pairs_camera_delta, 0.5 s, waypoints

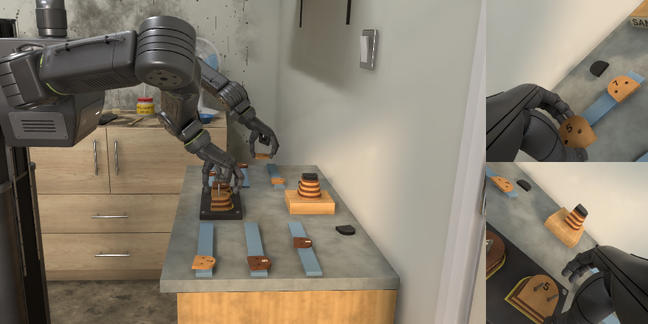R -51 62 1092, 0 96 28, 100 -1 5, 53, tips 13 5 105, 20 72 105, 5 71 105, -9 35 48, -18 34 44. L 61 -23 1410, -1 96 27, -100 -1 -3, 39, tips 12 -13 105, 20 -64 106, 5 -64 105, -9 -34 48, -18 -35 44. Base. Camera 423, 2 -96 -27

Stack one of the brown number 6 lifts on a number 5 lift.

R: position x=+33 y=+31 z=-119 rotation rx=-0.2 ry=-2.7 rz=-0.2 grip=+8 thumb thumb_x=+0 thumb_y=-4 thumb_z=+0 index index_x=+0 index_y=+4 index_z=+0 middle middle_x=+0 middle_y=+4 middle_z=+0 ring ring_x=+0 ring_y=-1 ring_z=+5 little little_x=+1 little_y=-1 little_z=+4 | L: position x=-64 y=+5 z=-121 rotation rx=+0.0 ry=-0.5 rz=-0.1 grip=-14 thumb thumb_x=+1 thumb_y=-13 thumb_z=-1 index index_x=-1 index_y=+6 index_z=-1 middle middle_x=+1 middle_y=+6 middle_z=-2 ring ring_x=+0 ring_y=-1 ring_z=-1 little little_x=+0 little_y=-1 little_z=-1 | base forward=+0 left=+0 turn_left=+0.0
